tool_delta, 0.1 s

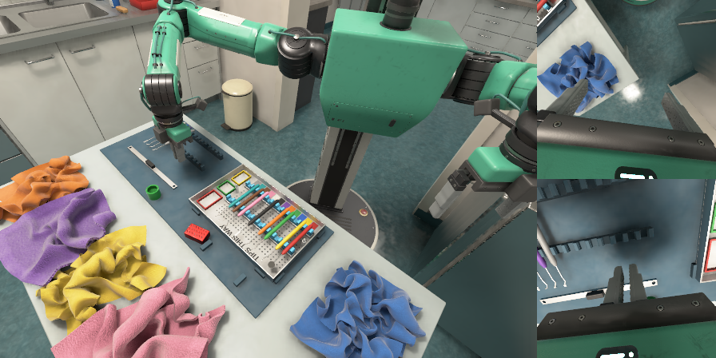R -234 535 580, 0 100 0, 72 0 -69, 9. L 362 347 269, 1 100 0, 100 -1 3, 110. Base. Camera 598, 4 73 68, 100 -5 0

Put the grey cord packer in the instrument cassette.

R502444500500500499501 L500500500 B500500500
